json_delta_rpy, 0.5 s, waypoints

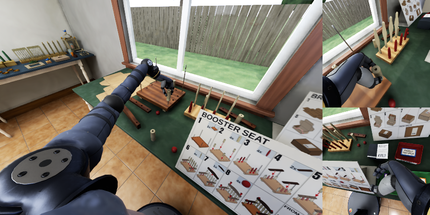R 375 -398 225, -20 73 -65, 85 -20 -49, 28, tips 15 25 124, 23 68 125, 7 68 126, -10 41 66, -21 39 60. L 663 306 150, -21 -32 -92, -81 59 -2, 11, tips 15 -28 124, 15 -63 125, 7 -45 63, -10 -43 56, -22 -42 51. Base. Head 31 42. Camera 122 43 563, 64 38 -67, 51 -86 0

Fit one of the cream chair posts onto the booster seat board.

{"right": {"position": {"x": -0.1, "y": 0.1, "z": -0.2}, "grip": 0.28, "thumb": {"thumb_x": 0.1, "thumb_y": 0.0, "thumb_z": -0.1}, "index": {"index_x": 0.0, "index_y": 0.1, "index_z": 0.0}, "middle": {"middle_x": 0.0, "middle_y": 0.1, "middle_z": 0.0}, "ring": {"ring_x": 0.0, "ring_y": 0.0, "ring_z": 0.1}, "little": {"little_x": 0.4, "little_y": 0.5, "little_z": -0.4}}, "left": {"position": {"x": -0.2, "y": 0.2, "z": -38.0}, "grip": 0.00, "thumb": {"thumb_x": 1.0, "thumb_y": -10.5, "thumb_z": -2.5}, "index": {"index_x": 1.5, "index_y": 9.5, "index_z": -2.5}, "middle": {"middle_x": 0.0, "middle_y": 0.0, "middle_z": -0.1}, "ring": {"ring_x": -0.1, "ring_y": -0.3, "ring_z": -0.2}, "little": {"little_x": 0.6, "little_y": 0.8, "little_z": 0.2}}, "head": {"pan": -0.1, "tilt": 0.0}}
